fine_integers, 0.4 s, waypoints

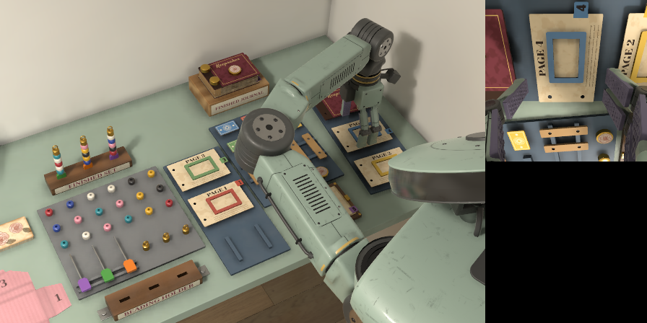R 583 -458 46, 0 0 -100, -89 46 0, 91. Base. Camera -27 692 1328, 42 -52 -74, -76 -64 2
58254,-45845,4624,-16260,26870,53,9080,0,0,0

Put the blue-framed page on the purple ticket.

58269,-45839,2506,-16376,26793,30,9077,-7,15,1
